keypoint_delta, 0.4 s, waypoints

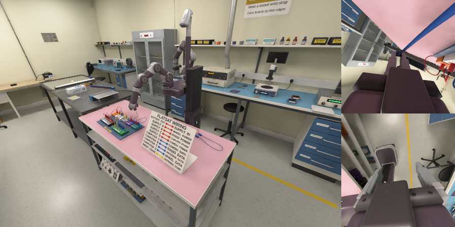R 59 462 1963, 0 100 0, 64 0 77, 94. L -434 681 1448, -21 50 84, -88 29 -39, 14. Base. Camera 773, -2 47 88, 100 3 0

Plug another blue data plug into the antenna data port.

R501500500499500500499500500 L520463501462497478418491478 B500500500
